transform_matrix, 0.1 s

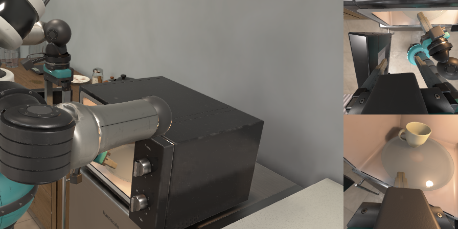R 427 173 67, 75 23 -62, 29 -96 0, 0. L 298 268 218, 0 0 -100, 0 -100 0, 80. Camera -219 -667 644, 68 65 -35, 72 -69 11
right matrix: 0.595 0.291 0.750 0.427 0.180 -0.957 0.228 0.173 0.784 -0.001 -0.621 0.067; gripper: 0.000
left matrix: 1.000 0.001 0.000 0.298 0.001 -1.000 -0.001 0.268 0.000 0.001 -1.000 0.218; gripper: 0.080

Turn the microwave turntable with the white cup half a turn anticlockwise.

right matrix: 0.623 0.129 0.772 0.425 0.081 -0.992 0.101 0.134 0.778 -0.001 -0.628 0.064
left matrix: 1.000 0.001 0.000 0.298 0.001 -1.000 0.000 0.268 0.000 0.000 -1.000 0.218
